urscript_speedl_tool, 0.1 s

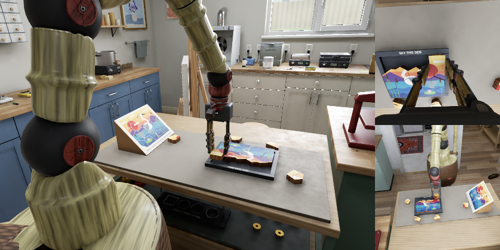R 103 429 807, 0 100 0, -90 0 43, 44. Base. Camera 1359, -1 38 93, 100 3 0

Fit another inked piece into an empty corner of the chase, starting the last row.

speedl(in_tool([-0.002, 0.000, 0.020, 0.00, 0.00, 0.00]), a=5)
rq_move(185)
set_base([0.000, 0.000, 0.00])
